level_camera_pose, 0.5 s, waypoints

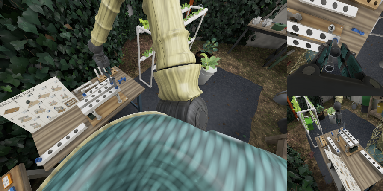R -301 562 597, 1 100 1, 70 -1 72, 27. Base. Camera 853, 0 83 55, 100 0 0
R425640399501600501570499572027 B500500500

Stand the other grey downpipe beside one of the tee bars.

R425644399500600501570499572000
